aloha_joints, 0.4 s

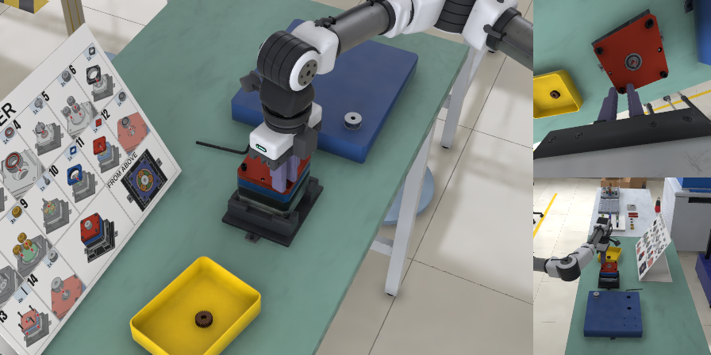R joints 17 94 -80 99 97 -99 -94, 668 278 117, -1 1 -100, -5 -100 -1, 18. Torso joints 612. Camera 203 979 1024, 39 -55 -73, -81 -59 1
[0.295, 1.648, -1.388, 1.730, 1.687, -1.733, -1.635, 0.16, 0.612]

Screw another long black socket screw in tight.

[0.293, 1.621, -1.364, 1.734, 1.661, -1.756, -2.538, 0.16, 0.611]
